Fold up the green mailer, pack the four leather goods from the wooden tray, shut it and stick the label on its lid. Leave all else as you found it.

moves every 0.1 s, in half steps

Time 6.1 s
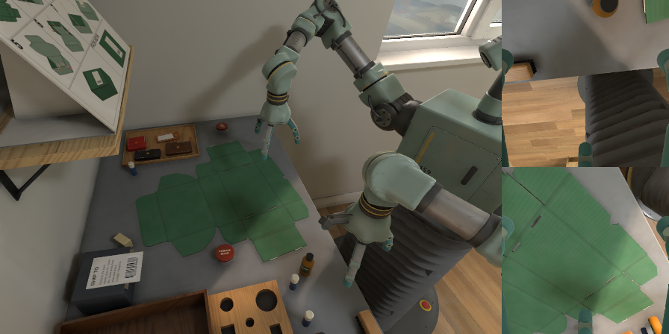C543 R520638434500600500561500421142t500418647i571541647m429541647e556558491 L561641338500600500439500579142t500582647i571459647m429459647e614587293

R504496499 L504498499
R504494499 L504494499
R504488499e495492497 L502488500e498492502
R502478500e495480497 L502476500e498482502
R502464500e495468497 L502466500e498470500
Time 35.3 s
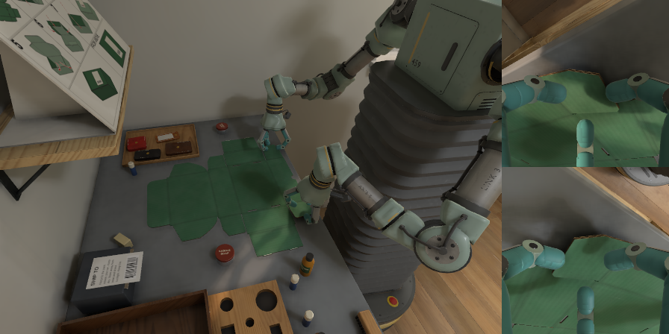C543 R521668464497598480529481406041t500470634i524514632m476514632e582626513 L542668390486598516526519405042t500530633i524486633m476486633e598622330

R510448471t500505497 L494448527
R512448460t500506497 L491448541t500494498
R515452448e469492483 L487452552t500494498e449492536
R519462437t500506498e471498472 L485460564e449496549
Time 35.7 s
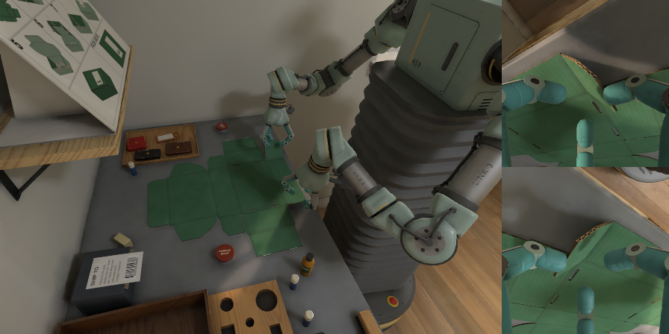C543 R523659458496598480529482406039t500473630i524514632m476514632e577623514 L540659396486598516525519405039t500526631i524486633m476486633e591620332

R521472429t500504500e473502464 L483472570
R524484425e478504459 L483484572
R524496425t500499503e485510452 L483494572500500500500t500501502
R523508427t500497503e495516446 L483508570
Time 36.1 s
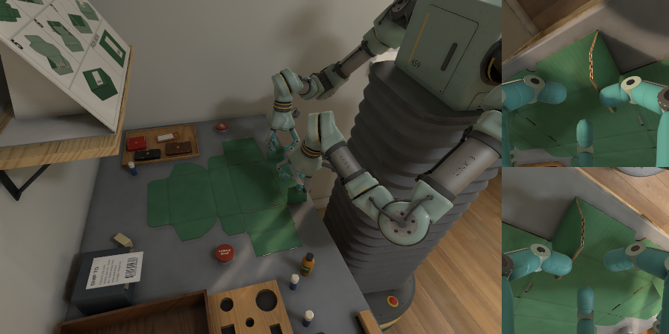C543 R526657446497598479529481406036t500477630i524514632m476514632e573624508 L537657408487598516525519405038t500524631i524486633m476486633e584620342

R520520433t500496504e506522442 L484520566t500503502
R518534442t500495504 L486534556t500503502
R516546454 L488544547t500503502
R511552468t500496502 L493552531t500503502
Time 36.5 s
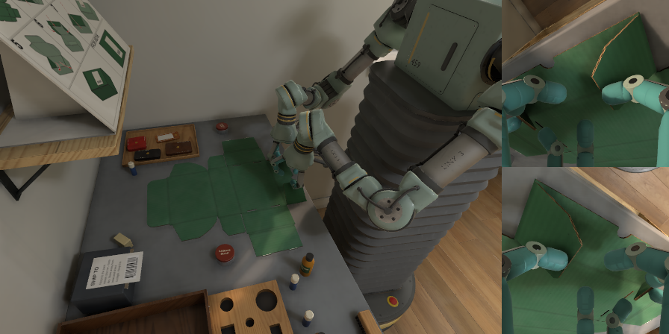C543 R529662437497598479529481406039t500473633i524514632m476514632e575628498 L534662417487598516526519405039t500526632i524486633m476486633e582622353

R509550477 L498550520t500503502
R504536489t500498500 L500536510
R503516496 L502514502
R501480506 L503478495t500501500
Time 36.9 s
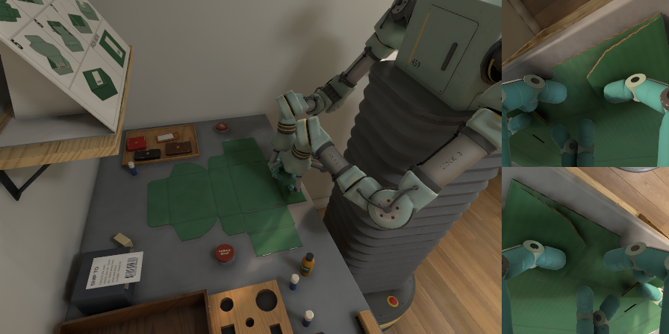C543 R530669434497598479529481406040t500471634i524514632m476513632e579630495 L534669419486598516525519405040t500528634i525486633m475487633e584624355

R496448518e476484517 L508448481
R489426541t500500499e463472539 L512426460t500501499
R483424562t500501499e461464557 L519426437
R480438577e470462567 L523438421t500499499
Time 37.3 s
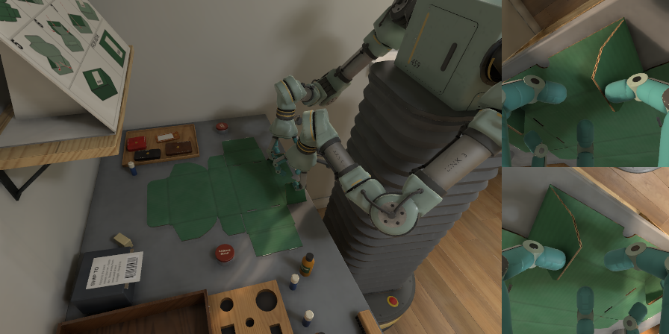C543 R528658442497598479529481406040t500471633i524514632m476514632e575627501 L536658412486598516525519405041t500529633i524486633m476486633e582621349

R475456581e481466563 L522458415
R455472577t500501500e482470545 L503472409
R430482569e473472521 L479484404
R399494554e459476489 L446494399
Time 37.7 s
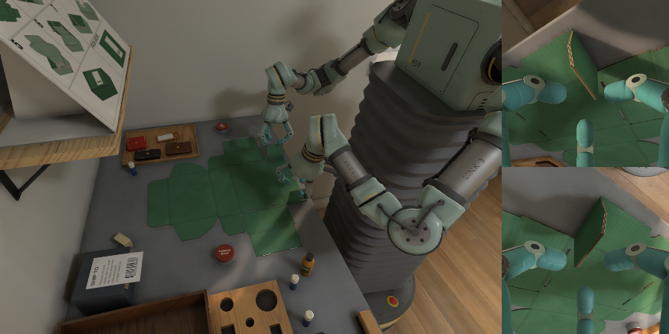C543 R519654455497598479529481406040t500472633i524514632m476514632e571621511 L535654396486598516525519405041t500528633i524486633m476486633e585617335

R375506539e445478458 L417508399
R361522518e434478427 L393522406
R359534501e427470409 L382534420
R368544487 L382542439
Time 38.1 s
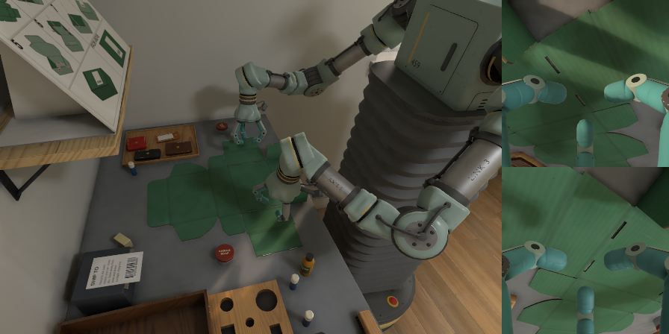C543 R495658458498598479529480406040t500472633i524514632m476514632e561617501 L517658381487598517526519405041t500528633i524486633m476486633e583614332

R380546479 L386546450
R398544479 L401546463
R417540479 L418540473
R432536482 L432536482
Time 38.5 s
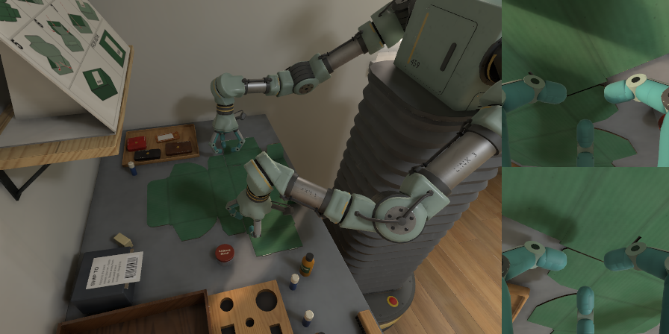C543 R478665455499598479529480406040t500472633i524514632m476514632e548607487 L501665375487598517525520405041t500528633i524486633m476486633e575611339

R456524487 L455524489
L479512494
R496502497
hold
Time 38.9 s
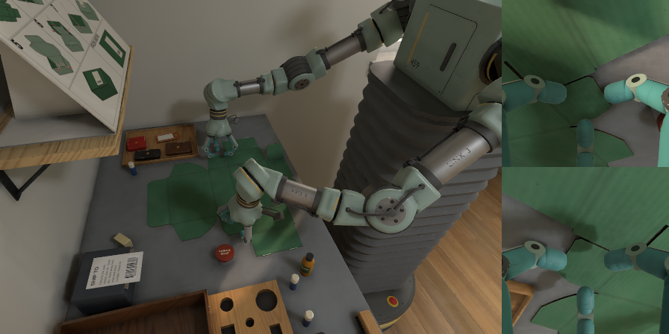C543 R472669453498598479529481406040t500472633i524514632m476514632e542600481 L495669373487598516525519405041t500528633i524486633m476486633e571609343

hold
hold
hold
hold
R506494501
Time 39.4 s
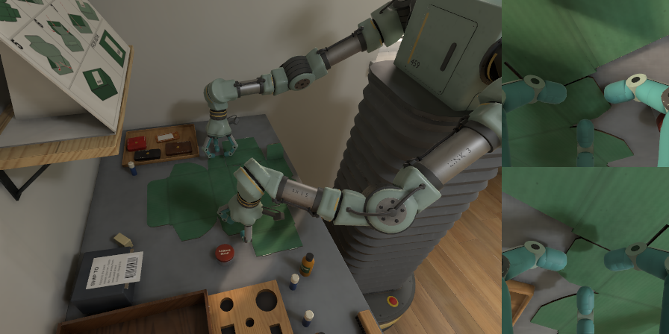C543 R472669453497598479529481406040t500472633i524514632m476514632e542600480 L495669373486598516525519405041t500528633i524486633m476486633e571609343

R508494502
hold
R508494502
hold
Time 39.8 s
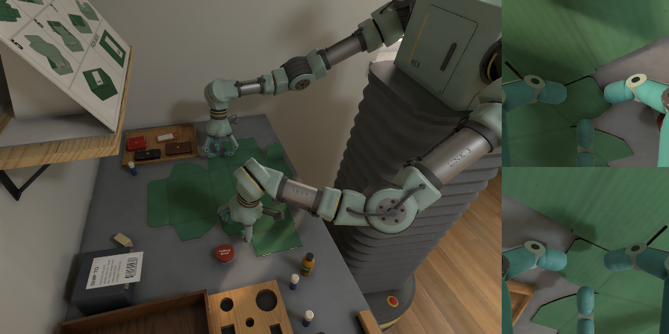C543 R472669453497598479529481406040t500472633i524514632m476514632e543600481 L495669373486598516525519405041t500528633i524486633m476486633e571609343

hold
hold
R498510500500502500500 L492510498500502500500
R494522499500504500500 L482522496500504500500
R494524499 L482526496
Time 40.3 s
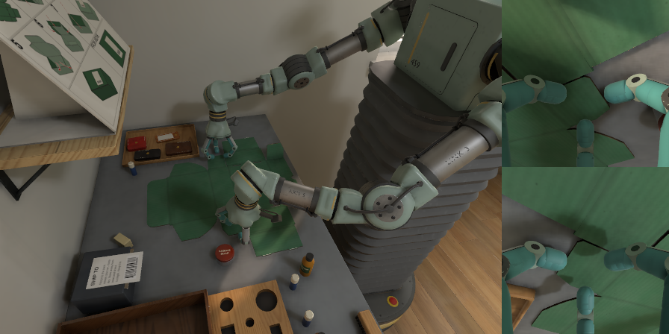C543 R471671453497598479528481406040t500472633i524514632m476514632e541598479 L494671373487598516525519405041t500528633i524486633m476486633e570608345

R500516498 L490520500
R508506493 L497508505
R513500488 L500500512
R515500487 L501498515
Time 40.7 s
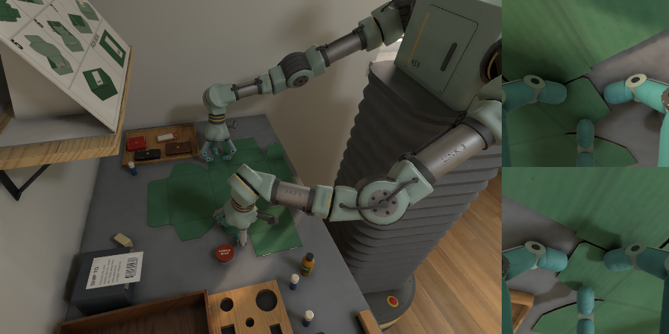C543 R470673452497598479528481406039t500473632i524514632m476514632e539595476 L492673373487598516524519405040t500528632i524486633m476486633e568608347

R513498486t500499501 L500496512
R512490490 L500488508
R512478492 L501478504
R512466492 L501464506
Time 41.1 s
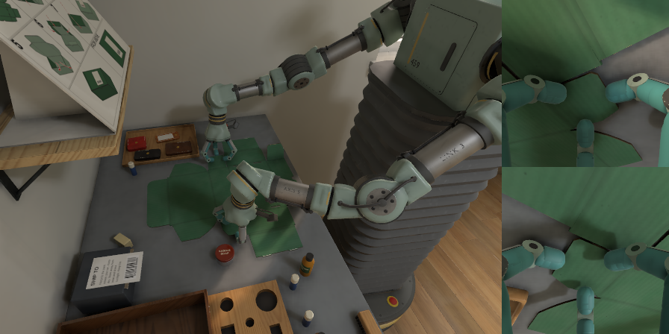C543 R471673451497598480528481406041t500470633i524514632m476514632e541597476 L491672375487598516524519405041t500529633i524486633m476486633e568607348

R510454490 L502454511t500498500
R512448482t500502499 L500448518
R514444474t500503499 L496446528t500497499
R516446461t500504499 L492448539t500496499
